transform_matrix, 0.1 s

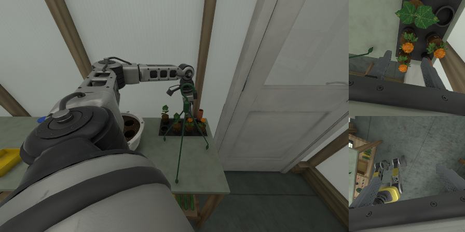R 349 -316 1317, 0 0 -100, 0 -100 0, 110. L 448 440 961, 13 -10 -99, 61 79 0, 59. Base. Head 55 38. Camera 90 70 1325, 45 65 -62, 82 -57 0
right matrix: 1.000 -0.001 0.001 0.349 -0.001 -1.000 0.000 -0.316 0.001 0.000 -1.000 1.317; gripper: 0.110
left matrix: -0.778 0.615 0.129 0.448 0.606 0.789 -0.105 0.440 -0.166 -0.004 -0.986 0.961; gripper: 0.059
base: 0.000 0.000 0.000
head: 0.959 0.664

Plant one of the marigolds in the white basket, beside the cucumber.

left matrix: -0.750 0.648 0.134 0.458 0.637 0.762 -0.116 0.436 -0.177 -0.001 -0.984 0.938
